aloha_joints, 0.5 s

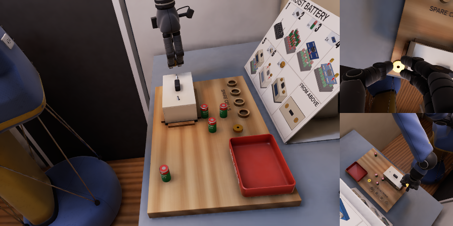R joints -33 133 31 123 -62 23 -99, 620 -379 135, 0 0 -100, -32 -95 0, 13, tips 0 -18 176, 15 18 177, -15 19 177. Torso joints 540. Base. Camera 287 -1038 515, 30 71 -64, 86 -50 -15
[-0.570, 2.314, 0.539, 2.154, -1.083, 0.401, -1.722, 0.09, 0.000, -0.018, 0.176, 0.015, 0.018, 0.177, -0.015, 0.019, 0.177, 0.540, 0.000, 0.000, 0.000]

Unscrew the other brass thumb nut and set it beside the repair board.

[-0.732, 2.352, 0.627, 2.135, -1.040, 0.319, -0.771, 0.00, 0.000, -0.013, 0.174, 0.015, 0.013, 0.175, -0.015, 0.015, 0.176, 0.538, 0.000, 0.000, 0.001]
